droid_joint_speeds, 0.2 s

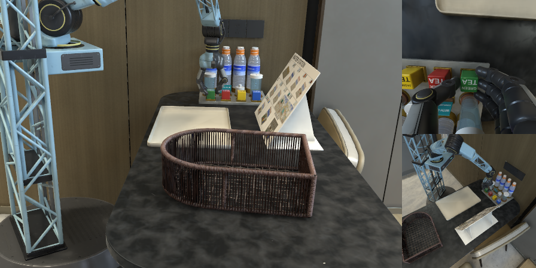R joints 35 57 46 105 -57 44 -105, 718 -9 63, 2 3 -100, -84 54 0, 34, tips 0 -29 176, 30 22 177, 0 28 179, -30 23 177. Torso joints 509. Base. Camera -353 -1631 523, 50 80 -33, 85 -53 2

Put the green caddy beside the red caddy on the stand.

[-0.02, 0.03, 0.01, -0.07, 0.04, 0.09, -0.05, 0.78, 0.000, -0.028, 0.006, 0.000, 0.000, 0.000, 0.000, 0.040, 0.010, 0.000, 0.000, 0.000, 0.000, 0.000, 0.000, 0.00]
